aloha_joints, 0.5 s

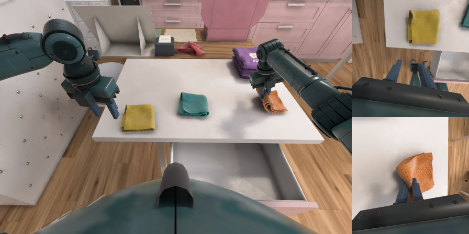R joints 69 27 -55 43 40 -95 10, 618 -386 850, 0 -33 -94, -1 -94 33, 11. L joints 88 53 -81 118 88 -95 55, 411 201 961, 8 0 -100, -17 -98 -1, 46. Torso joints 364. Base. Head 0 49. Camera 107 0 1289, 66 0 -75, 0 -100 0
[1.527, 0.924, -1.421, 2.065, 1.532, -1.651, 0.960, 0.42, 1.198, 0.464, -0.967, 0.755, 0.698, -1.659, 0.173, 0.10, 0.364, 0.000, 0.000, 0.000, -0.002, 0.852]

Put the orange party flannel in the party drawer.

[1.529, 0.923, -1.420, 2.065, 1.534, -1.652, 0.961, 0.42, 1.255, 0.578, -0.897, 0.880, 0.848, -1.784, 0.142, 0.05, 0.363, 0.000, 0.000, 0.000, -0.001, 0.852]
